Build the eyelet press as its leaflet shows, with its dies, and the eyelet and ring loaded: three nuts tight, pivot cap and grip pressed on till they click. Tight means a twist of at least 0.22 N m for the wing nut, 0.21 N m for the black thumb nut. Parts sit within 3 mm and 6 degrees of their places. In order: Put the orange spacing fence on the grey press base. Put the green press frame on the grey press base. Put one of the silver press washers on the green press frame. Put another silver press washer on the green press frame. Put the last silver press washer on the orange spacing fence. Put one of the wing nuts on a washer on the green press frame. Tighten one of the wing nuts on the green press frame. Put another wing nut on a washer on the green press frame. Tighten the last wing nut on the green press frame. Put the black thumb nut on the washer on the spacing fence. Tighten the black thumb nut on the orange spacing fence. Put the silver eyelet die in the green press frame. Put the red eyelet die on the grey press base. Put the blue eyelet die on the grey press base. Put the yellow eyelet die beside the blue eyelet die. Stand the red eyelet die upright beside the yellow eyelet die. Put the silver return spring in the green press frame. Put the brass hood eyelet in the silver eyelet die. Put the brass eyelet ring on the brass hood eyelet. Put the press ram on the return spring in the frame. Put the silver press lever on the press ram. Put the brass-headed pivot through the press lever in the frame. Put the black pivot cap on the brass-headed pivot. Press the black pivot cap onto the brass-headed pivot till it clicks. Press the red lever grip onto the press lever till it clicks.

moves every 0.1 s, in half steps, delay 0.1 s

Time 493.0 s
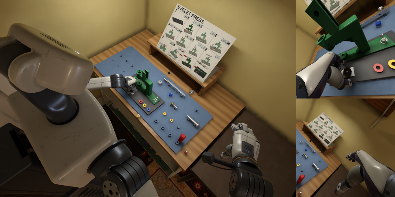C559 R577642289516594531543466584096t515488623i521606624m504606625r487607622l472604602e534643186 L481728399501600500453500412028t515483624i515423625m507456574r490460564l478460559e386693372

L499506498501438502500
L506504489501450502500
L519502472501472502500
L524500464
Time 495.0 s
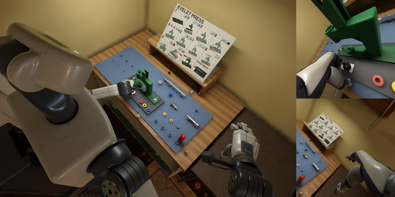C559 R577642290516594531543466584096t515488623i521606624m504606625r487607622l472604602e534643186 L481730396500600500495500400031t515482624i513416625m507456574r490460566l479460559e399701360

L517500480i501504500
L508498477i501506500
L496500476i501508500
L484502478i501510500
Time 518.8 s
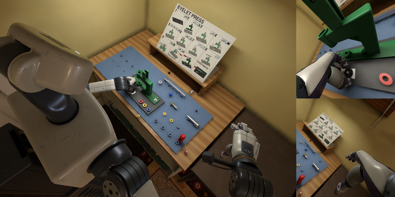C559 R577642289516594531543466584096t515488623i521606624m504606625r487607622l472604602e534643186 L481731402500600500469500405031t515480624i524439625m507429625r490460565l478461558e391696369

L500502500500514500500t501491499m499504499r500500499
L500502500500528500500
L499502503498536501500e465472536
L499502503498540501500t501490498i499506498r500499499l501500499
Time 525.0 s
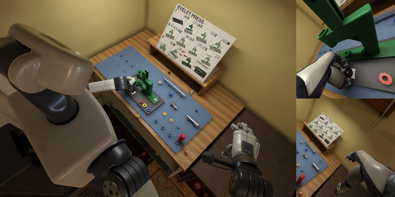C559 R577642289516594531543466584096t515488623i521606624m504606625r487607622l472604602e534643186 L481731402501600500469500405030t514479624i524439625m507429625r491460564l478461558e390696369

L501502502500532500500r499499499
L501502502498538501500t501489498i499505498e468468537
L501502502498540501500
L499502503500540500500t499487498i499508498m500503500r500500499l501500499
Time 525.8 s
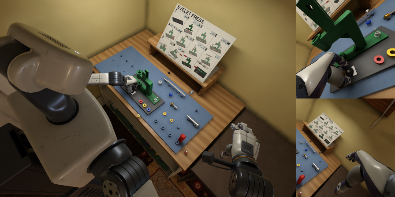C559 R577642290516594531542466584096t515488623i521606624m504606625r487607622l472604602e534643186 L481731402500600500429500429024t515476624i524438626m506436624r490459561l479460556e380686380

hold
Lt501482496i498514495m500503499r500499499
hold
L501502497498506501500t501480495i498515495l500500499
L502502499498530501500t501479494i498516494m500504498r500500499
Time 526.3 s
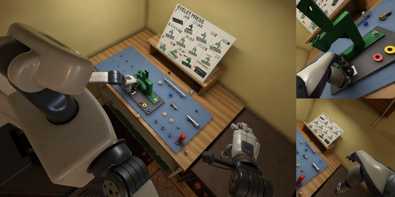C559 R577642290516594531543466584096t515488623i521606624m504606625r487607622l472604602e534643186 L481731402500600501427500432021t515475624i524439626m506438624r490458560l479460555e379684382

L502504499498558501500
L501504497499574498500t504480494i497518494m499505498r500500499l500500499
L503504497499572498500t500478493i496519493
L502506495499550498500
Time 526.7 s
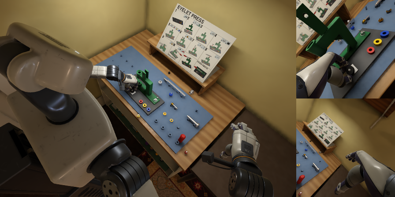C559 R577642290516594531542466584096t515488623i521606624m504606625r487607622l472604602e534643186 L481731403499600501407500464020t521475624i525437627m506443621r490459559l478460554e376675391

Lt492475492i496521492r500499499
Lt490474491m500501499l500499499
L499506494t489473490i498522491r500499499
hold
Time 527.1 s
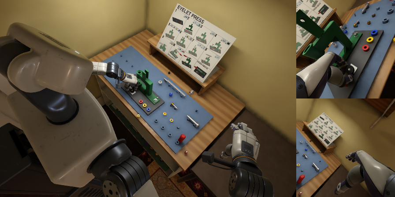C559 R577642290516594531542466584096t515488623i521606624m504606625r487607622l472604602e534643186 L481731403500600500403500477019t523475624i521436627m505445621r490458558l478459553e376670395

Lt495486496i500512496
Lt500501500i500501500m500499500l500501501
Lt500503500i500498500m500497501
Lt500504500i499496500m500495501
Lt498510500i499487499m500488502r500500502l500500501
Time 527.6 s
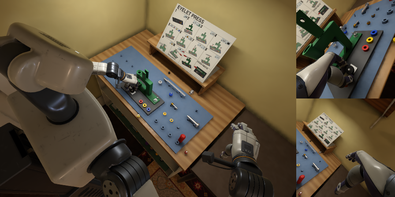C559 R577642290516594531543466584096t515488623i521606624m504606625r487607622l472604602e534643186 L481731403500600500402500478022t523476624i521434627m505443621r490457558l478460553e376670396

Lt495510500i501487498m500487503r500502503l500500503
Lt492508500i502488498m501489503r500501503
Lt494499500i503493498m501493502l500500503
L502500499500488500500t497496500i502500500r500500502l501500502
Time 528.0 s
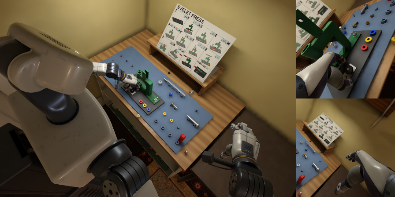C559 R577642290516594531543466584096t515488623i521606624m504606625r487607622l472604602e534643186 L481731402500600500402500479046t517486624i522421625m506429624r490459561l478460556e376670395

L500500500500466500500i501504501m500498501r500500502
L499500498500448500500t500496500i500505501r500500502l501500501
L500500500500440500500r500500502l500500501
L500500504500436500500t500492499i500503499m499502499r500501502l501501501
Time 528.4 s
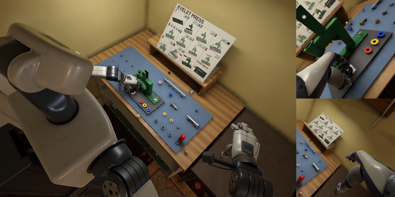C559 R577642289516594531542466584096t515488623i521606624m504606625r487607622l472604602e534643186 L481731402500600500408500461041t515482624i524424625m507427625r490459563l478460558e376675391

L500500504500436500500t499500500i500501500m499497500r500500502l500501501e526556448
L500502504501436502500m499495501r500500502
L500502500501438502500t500504501m500495502r500500501
L501500497501438502500m500498500
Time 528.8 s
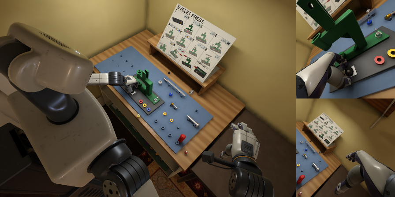C559 R577642290516594531543466584096t515488623i521606624m504606625r487607622l472604602e534643186 L481731402501600500437500423039t515480624i523426625m506426625r490459566l478461559e380686380

L499500498501438502500l501500501
L501500497501452502500m500501500
L502502499500474500500m500501500r500501500
Lt500499500
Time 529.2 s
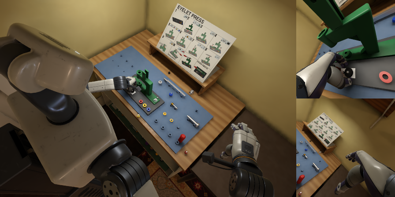C559 R577642289516594531543466584096t515488623i521606624m504606625r487607622l472604602e534643186 L481731402500600500469500405041t515481625i523426625m506425625r490459566l479461560e389695370

hold
hold
L500500500i500505500m500505500
hold
Lm500502500
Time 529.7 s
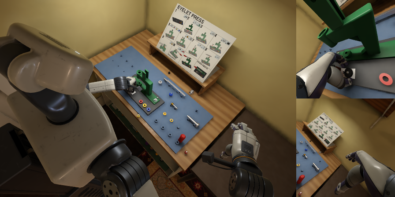C559 R577642290516594531542466584096t515488623i521606624m504606625r487607622l472604602e534643186 L481731402501600500470500405040t515482625i523427625m506426625r490460566l479461560e390696369

Li500505500m500499500
hold
Li500505500
Li500505500
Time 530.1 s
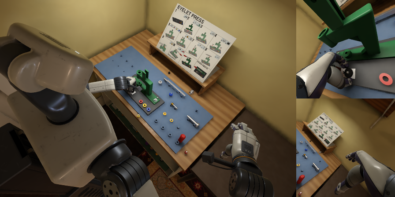C559 R577642290516594531543466584096t515488623i521606624m504606625r487607622l472604602e534643186 L481731402501600500470500405037t515482625i523433625m506427626r490460566l479461560e390696369

Li500505500
Li500505500
Lt500498500i500501500m500501500
L500502500t501490499i500503499m500504499r500499499l500500499
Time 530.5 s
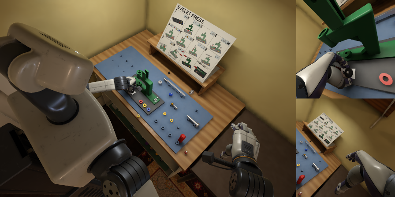C559 R577642290516594531543466584096t515488623i521606624m504606625r487607622l472604602e534643186 L481731402501600500470500405033t515481625i524438626m506427625r490460566l479461560e390696369

Lr500499498l500500498
Lt501490498i499504499m500505499
Lr500500498l500500498
L501502502500508500500
L501502502500522500500t501490498
L499502503500534500500t502489498i500504499r500500499l500500499
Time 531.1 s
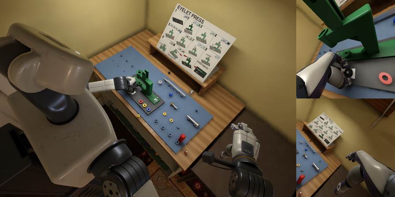C559 R577642289516594531543466584096t515488623i521606624m504606625r487607622l472604602e534643186 L481731402501600500468500405031t514480624i523439625m506429625r490459563l479461557e390696369

L499502503500538500500e468470537
L501502502498538501500t501487498i499506498m500503499r500499499
L501502502498538501500t499486498i499507498l500499499
L501502502500538500500t498486497i499508497m500504499r499499499
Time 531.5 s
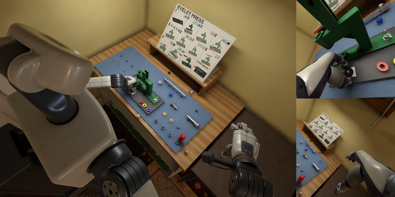C559 R577642290516594531542466584096t515488623i521606624m504606625r487607622l472604602e534643186 L481731402500600500444500417027t517478624i523439625m506433624r491459562l479461556e384690376

L499502503500538500500t498485497i499509497
L499502503500530500500t498484496i499511497m500504499r500500499l501500499
Lt500484496m500503499r500500499
L500502500500506500500t500483496i498513496m500503499
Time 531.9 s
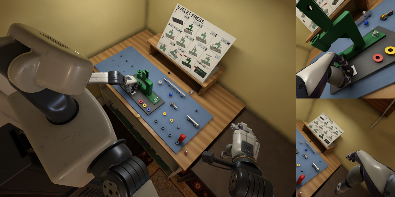C559 R577642290516594531542466584096t515488623i521606624m504606625r487607622l472604602e534643186 L481731402500600500427500432023t515475624i524438626m506437623r490459561l479460555e379685382

hold
Lt501481495i497515495m500503499r500500499l500500499
L502502499500504500500
L502502499498530501500t501479494i498516494m500504498r500499498
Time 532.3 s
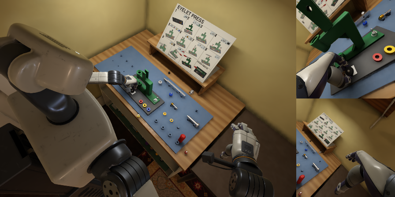C559 R577642290516594531543466584096t515488623i521606624m504606625r487607622l472604602e534643186 L481731402500600500426500433022t515475624i524438626m506438623r490459560l479460554e379684382

L502502499498558501500
L502502499498574501500t501477493i498517494m499504499l500499499
L501504497499572498500
L501504497499548498500t496476493i497520493m500502500r500500499
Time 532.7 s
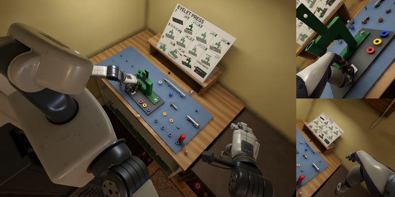C559 R577642290516594531542466584096t515488623i521606624m504606625r487607622l472604602e534643186 L481731403499600500407499464020t521474624i524437626m506442621r490458559l478459553e376676391

L500504496499522498500t492475492
Lt489474491i497521492m500502499l500500499
Lt488473490i497522491r500500499
Lt488472490
Lt495486497i499512497
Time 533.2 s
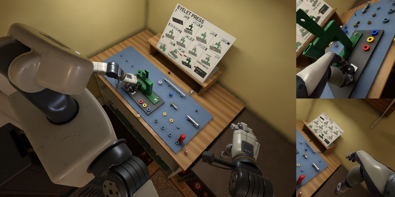C559 R577642290516594531542466584096t515488623i521606624m504606625r487607622l472604602e534643186 L481731403499600500403499477019t524474624i523436627m506444621r490458558l478459552e376670396

L501504493t500501500i500501500m500499500r500500501l500500501
Lt500503500i500498500m500497501
Lt500505500i500496500m500495501
Lt498510500i500487499m501488502r500500502l500500501
Lt494509500i500488498m501487503l500500502
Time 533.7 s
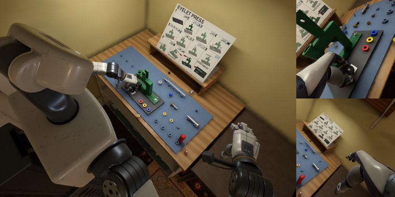C559 R577642290516594531543466584096t515488623i521606624m504606625r487607622l472604602e534643186 L481731403500600500402500478024t524477624i523434627m506442621r490458558l478459553e376670396

Lt492505500i500490498m500489503l501502503
Lt494498500i500496499m500494502r500500502l501502503
L500500500500488500500i500502500m500497501l501501502
L499500498500466500500t499497500i500504500r500500502l500500502
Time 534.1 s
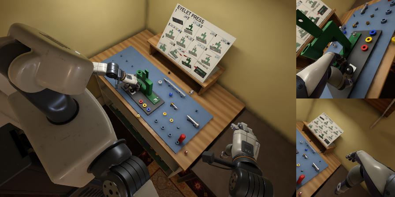C559 R577642290516594531543466584096t515488623i521606624m504606625r487607622l472604602e534643186 L481731402500600500402500479044t518485624i523422625m506429624r490458560l478460556e376670396

L499500498500448500500t499497500m500499500r500500502
L500500500500440500500t499498500m500499500l500500502
L500500504500436500500m499498500r500500502e517554449
L500502504500438500500m499496501
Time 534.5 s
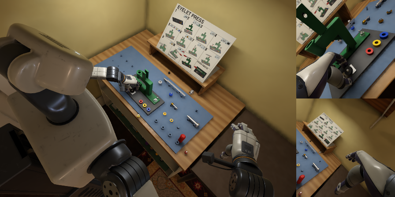C559 R577642289516594531542465584096t515488623i521606624m504606625r487607622l472604602e534643186 L481731401500600499413500451039t516481624i523425625m507429625r490458563l478461558e376678388

L500502504501438502500m499495501
L503502501501438502500r500501501
L501500497501438502500
L501500497501438502500m500501500
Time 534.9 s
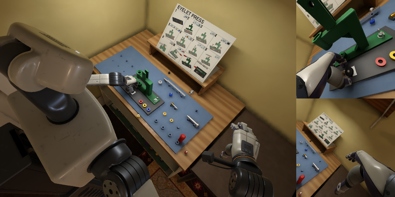C559 R577642290516594531542466584096t515488623i521606624m504606625r487607622l472604602e534643186 L481731402501600499441500420040t515480624i523425625m506425625r490458565l478461559e382688378

L501500497501450502500r500501501
hold
hold
L500502500500500500500r499500501
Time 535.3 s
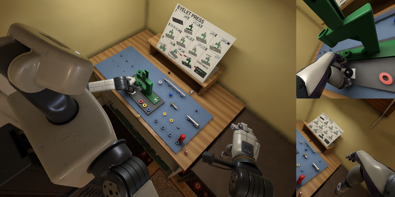C559 R577642289516594531543466584096t515488623i521606624m504606625r487607622l472604602e534643186 L481731402500600500469500405041t515481624i523425625m506425625r490460566l478461559e390696370

hold
Lt501500500i500504501m500505500
hold
Li500504500m500501500r501500500
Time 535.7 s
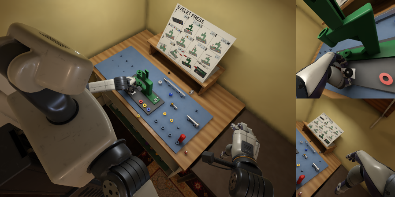C559 R577642290516594531542466584096t515488623i521606624m504606625r487607622l472604602e534643186 L481731402500600500469500405040t515481624i523426625m506426625r489460567l478460559e390696369

Li500506500m500499500
Li501506500
hold
Li500506500
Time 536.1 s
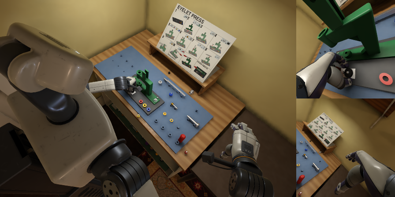C559 R577642290516594531542466584096t515488623i521606624m504606625r487607622l472604602e534643186 L481731402500600500469500405038t515482624i523432626m506427626r490460567l478460559e390696369

Li500506500
Li500506500
Lt500498500i500502500m500501500
Lt501491499i499504499m500505499r500500498
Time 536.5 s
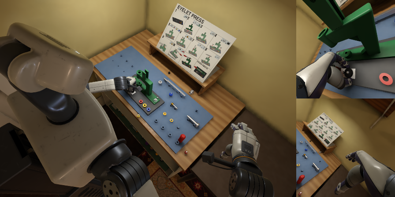C559 R577642290516594531543466584096t515488623i521606624m504606625r487607622l472604602e534643186 L481731402500600500469500405033t515481624i524438626m506427626r490460566l478460559e390696370

Li499504498m500504499l501500499
L500502500500502500500t501490499i499505498m500505499r500500497l501500498
L500502500500514500500i499505498
L498502501500528500500
L499502503500536500500
L499502503498538501500m500502500e467468540
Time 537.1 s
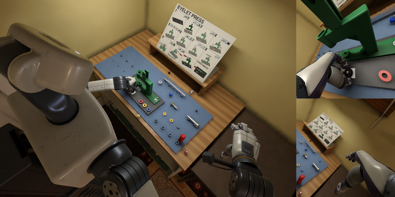C559 R577642289516594531543466584096t515488623i521606624m504606625r487607622l472604602e534643186 L481731402500600500461500408030t515479625i524439625m506430625r491460563l479460557e388694371

L501502502498538501500
L501502502500540500500t499491498i499506498r499499499l500500499
L500502500500540500500t499490498i499507498m500502499
L500500500500536500500t499488497i499509498m500504498r500499498
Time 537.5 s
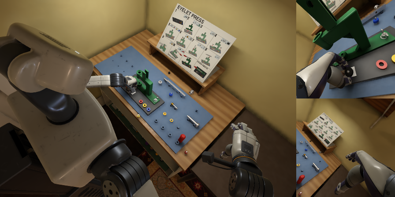C559 R577642290516594531543466584096t515488623i521606624m504606625r487607622l472604602e534643186 L481731402500600500439500421028t516478625i524439625m506432625r490460563l479460557e382688378

L500500500499524498500
Lt500488497i499511497m500503499l500500499
hold
Lt500486497i498512496m500502500r500500499
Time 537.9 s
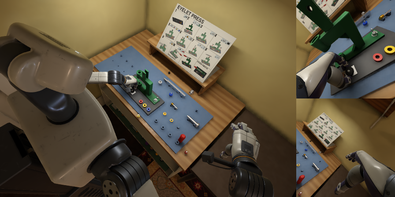C559 R577642290516594531542466584096t515488623i521606624m504606625r487607622l472604602e534643186 L481731402500600500426501433024t515476624i524438626m506436623r490459561l479460556e378683383

hold
L502502499498516501500t501484497i498514496m500502500l500499499
L502502499498544501500t501482496i498516495m500504499r499499499
L502502499501568502500
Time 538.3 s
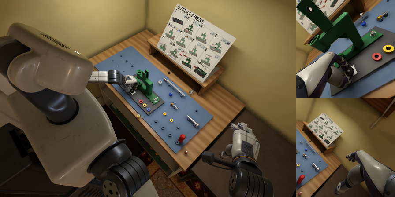C559 R577642290516594531542466584096t515488623i521606624m504606625r487607622l472604602e534643186 L481731402500600500422500438021t515474624i524439626m506438623r490459561l478460555e378683383

L501504497500578500500t502482495i497517494r500500499l501500499
L501504497498562501500t498480494i497519493m500502499r500500499
L500506496497534499500t494478493
Lt490477492m499502499r500499499l500500499
